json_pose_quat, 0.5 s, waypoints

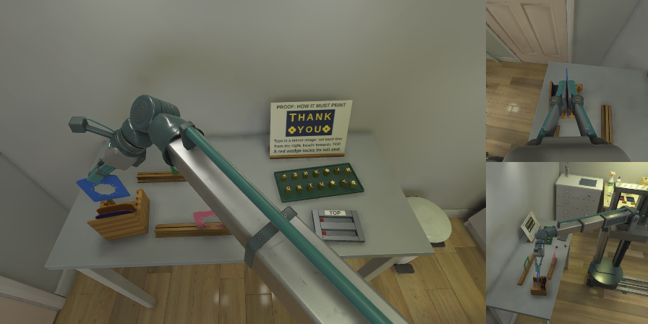R 739 -619 223, 77 12 -63, 15 -99 0, 2. Camera 405 -271 668, -2 -64 -77, -100 4 -2
{"arm": {"position": [0.739, -0.619, 0.223], "rotation": [0.034, -0.899, -0.069, -0.431], "gripper": 0.002}}

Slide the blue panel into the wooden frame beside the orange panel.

{"arm": {"position": [0.739, -0.620, 0.169], "gripper": 0.000}}
